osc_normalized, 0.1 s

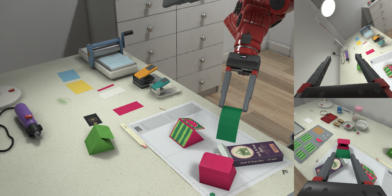R 576 46 165, 60 37 -71, 53 -85 0, 50. L 766 -24 466, 23 -90 -36, -84 0 -54, 80. Camera 1177 622 637, -45 -75 -48, -85 53 -4

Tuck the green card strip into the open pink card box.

[0.000, 0.000, 0.000, 0.000, 0.000, 0.000, -0.12, 0.000, 0.000, 0.000, 0.000, 0.000, 0.000, -1.00]
